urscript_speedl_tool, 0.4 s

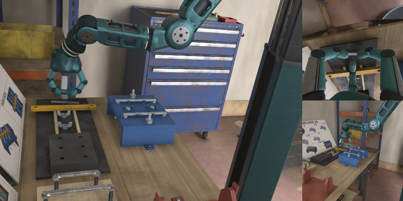R -223 416 900, 0 100 0, 93 0 -36, 25, tips 0 -20 136, 18 10 137, -18 10 137. Base. Camera 442, 5 40 92, 99 -13 0

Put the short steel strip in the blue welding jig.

speedl(in_tool([0.002, -0.001, 0.050, 0.00, 0.00, 0.00]), a=5)
rq_move(212)
set_thumb([0.000, 0.000, 0.000])
set_index([0.000, 0.000, 0.000])
set_middle([0.000, 0.000, 0.000])
set_base([0.000, 0.000, 0.000])
